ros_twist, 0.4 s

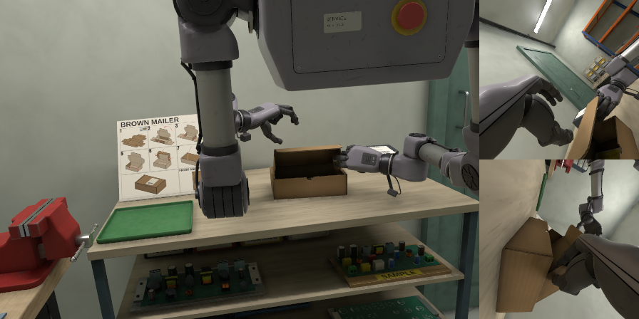R 511 -124 946, 91 37 -19, -29 89 36, 0, tips 14 37 123, 21 49 125, 5 54 124, -12 43 55, -28 40 50. L 460 50 1076, 44 -62 -65, -17 66 -73, 58, tips 15 -10 124, 24 -83 125, 5 -84 125, -11 -40 66, -27 -38 59. Base. Camera -587 179 1268, 97 2 -25, 0 -100 -8

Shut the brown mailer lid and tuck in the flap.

right_twist: {linear: {x: 0.000, y: 0.000, z: 0.000}, angular: {x: 0.00, y: 0.00, z: 0.00}}
right_gripper: {position: 0.000}
right_thumb: {thumb_x: -0.028, thumb_y: -0.047, thumb_z: 0.018}
right_index: {index_x: 0.003, index_y: 0.026, index_z: 0.013}
right_middle: {middle_x: 0.000, middle_y: 0.023, middle_z: 0.012}
right_ring: {ring_x: 0.000, ring_y: 0.000, ring_z: 0.000}
right_little: {little_x: 0.000, little_y: 0.000, little_z: 0.000}
left_twist: {linear: {x: 0.014, y: -0.024, z: -0.056}, angular: {x: -0.01, y: 0.00, z: 0.00}}
left_gripper: {position: 0.058}
left_thumb: {thumb_x: 0.000, thumb_y: 0.000, thumb_z: 0.000}
left_index: {index_x: 0.000, index_y: 0.000, index_z: 0.000}
left_middle: {middle_x: 0.000, middle_y: 0.000, middle_z: 0.000}
left_ring: {ring_x: 0.000, ring_y: 0.000, ring_z: 0.000}
left_little: {little_x: 0.000, little_y: 0.000, little_z: 0.000}
cmd_vel: {linear: {x: 0.000, y: 0.000}, angular: {z: 0.000}}
